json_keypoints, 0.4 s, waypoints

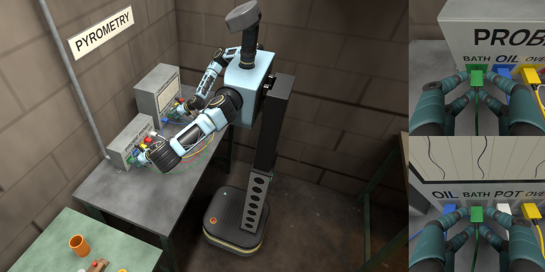R 520 -118 928, 78 0 -63, 0 -100 0, 27, tips 19 -21 131, 19 22 131, -19 10 131, -19 -10 131. L 520 297 927, 77 -1 -63, -1 -100 0, 26, tips 19 21 131, 19 -21 131, -19 -9 131, -19 9 131. Base. Camera -180 979 1988, 29 -65 -70, -92 -40 -1
{"right": {"points": [426.6, -118.5, 1003.4, 519.9, -95.1, 928.0, 519.9, -141.7, 927.9], "thumb": [18.5, -21.2, 130.9], "index": [18.6, 21.7, 131.1], "middle": [-18.6, 10.2, 131.0], "ring": [-18.6, -10.5, 131.1]}, "left": {"points": [427.1, 298.3, 1003.4, 519.9, 274.4, 927.6, 520.1, 320.4, 927.4], "thumb": [18.5, 21.3, 130.9], "index": [18.6, -20.8, 130.6], "middle": [-18.6, -8.9, 130.9], "ring": [-18.6, 8.9, 130.8]}, "base": [0.0, 0.0, 0.000]}

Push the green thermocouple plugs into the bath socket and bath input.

{"right": {"points": [431.2, -118.6, 1003.8, 524.5, -95.3, 928.4, 524.5, -141.6, 928.3], "thumb": [18.5, -21.1, 131.0], "index": [18.6, 21.4, 131.1], "middle": [-18.6, -7.9, 122.1], "ring": [-18.6, 10.0, 120.3]}, "left": {"points": [431.7, 298.3, 1003.6, 524.4, 274.5, 927.7, 524.7, 320.3, 927.5], "index": [18.6, -20.7, 130.6], "middle": [-18.6, 8.6, 121.6], "ring": [-18.6, -8.4, 121.6]}}
